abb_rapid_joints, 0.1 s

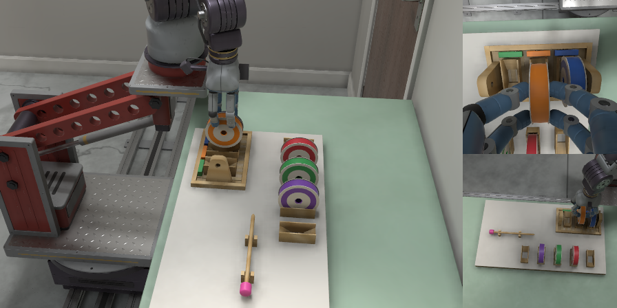R joints 64 13 133 0 34 -153, 453 -337 146, 0 1 -100, 1 100 1, 17, tips 18 -17 146, 18 16 146, -18 16 146, -18 -16 146. Torso joints 404. Base. Camera 572 -1351 862, -8 78 -63, 100 10 -1
MoveAbsJ [63.5,13.3,133.0,0.3,34.1,-153.2], vmax, fine, tool0;
g_MoveTo 16.7;
Set_thumb [18.4,-16.5,145.6];
Set_index [18.4,16.1,145.8];
Set_middle [-18.4,16.3,145.8];
Set_ring [-18.4,-16.3,146.0];
Set_torso [404.0];
Set_base [0.0,0.0,0.0];

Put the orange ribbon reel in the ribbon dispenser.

MoveAbsJ [63.8,13.2,133.3,-0.3,33.8,-153.0], vmax, fine, tool0;
g_MoveTo 1.9;
Set_thumb [18.4,-6.9,142.3];
Set_index [18.4,2.3,140.5];
Set_middle [-18.4,1.7,140.3];
Set_ring [-18.4,-1.7,140.4];
Set_base [0.0,-0.2,0.0];
